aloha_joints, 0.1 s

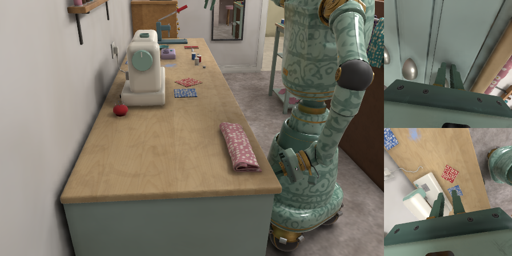R joints 116 65 -82 113 139 -125 17, 463 -319 513, 26 -2 -96, -94 24 -26, 20. L joints 43 63 -123 84 -46 -78 95, 350 454 44, 91 0 -42, 42 2 91, 12. Torso joints 306. Base. Camera 665 1324 686, -6 -89 -46, -100 7 0
[0.748, 1.107, -2.138, 1.468, -0.806, -1.356, 1.661, 0.11, 2.033, 1.128, -1.424, 1.977, 2.421, -2.182, 0.295, 0.18, 0.306, 0.000, 0.000, 0.000]

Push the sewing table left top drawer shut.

[0.733, 1.120, -2.129, 1.494, -0.803, -1.377, 1.653, 0.11, 2.033, 1.129, -1.424, 1.978, 2.421, -2.182, 0.294, 0.18, 0.306, 0.000, 0.000, -0.001]
